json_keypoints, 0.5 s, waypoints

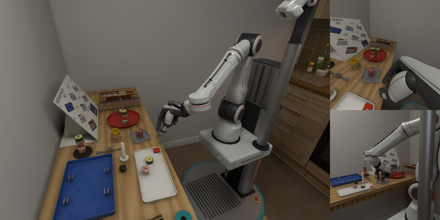R 479 -48 936, 45 -9 -89, -12 -99 4, 5, tips 21 47 176, 23 86 178, 8 62 105, -14 57 94, -30 55 85. Base. Camera 768 667 1481, -36 -80 -48, -91 40 0
{"arm": {"points": [425.2, -37.4, 1042.1, 480.8, -35.9, 935.1, 477.7, -61.0, 936.1], "thumb": [21.2, 47.1, 176.4], "index": [22.5, 85.5, 177.7], "middle": [8.5, 62.0, 105.3], "ring": [-14.1, 57.2, 93.8], "little": [-30.0, 55.3, 84.7]}, "base": [0.0, 0.0, 0.000]}

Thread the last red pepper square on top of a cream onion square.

{"arm": {"points": [415.3, 27.4, 1037.8, 468.4, 29.9, 929.5, 465.4, 4.9, 930.3], "thumb": [21.3, 47.7, 176.4], "index": [22.2, 85.9, 177.9], "middle": [8.8, 61.4, 104.9], "ring": [-14.2, 57.0, 93.3], "little": [-30.3, 55.3, 85.2]}, "base": [0.3, 0.5, 0.000]}
